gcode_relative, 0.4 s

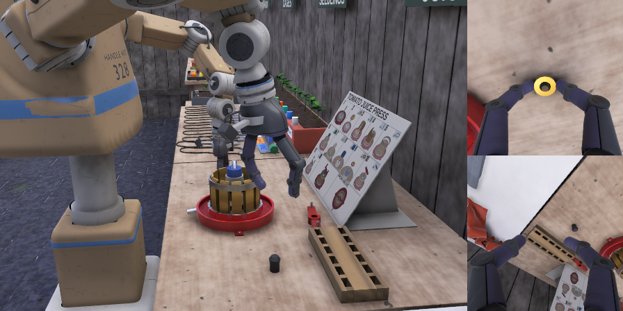R 375 -320 256, 21 2 -98, -59 80 -11, 56, tips 0 -37 146, 0 36 146. L 321 321 17, 0 0 -100, 26 97 0, 29, tips 0 23 146, 0 -23 147. Base. Camera 252 -998 533, 7 95 -31, 100 -9 -2

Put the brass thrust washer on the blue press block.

T1 G91 G1 X0.0 Y0.0 Z0.0 A0.0 B0.0 C0.0 S56.7
T2 G91 G1 X0.7 Y0.2 Z4.8 A0.0 B0.0 C0.0 S11.2
T2 M100 (thumb) 0.0 -6.4 -2.6
T2 M100 (index) 0.0 10.8 -4.0
